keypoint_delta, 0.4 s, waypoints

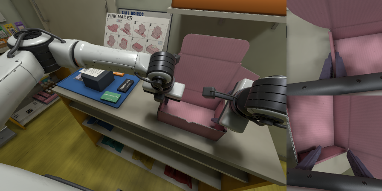R 290 341 268, 30 79 54, 46 -61 64, 85. L 93 382 344, 19 90 40, 91 -1 -41, 9. Base. Head 16 45. Camera 1217, 0 71 71, 100 0 0

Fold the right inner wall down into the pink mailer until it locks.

R507526499516496495506501493 L490501508489500504504500496 B500500500 E499500
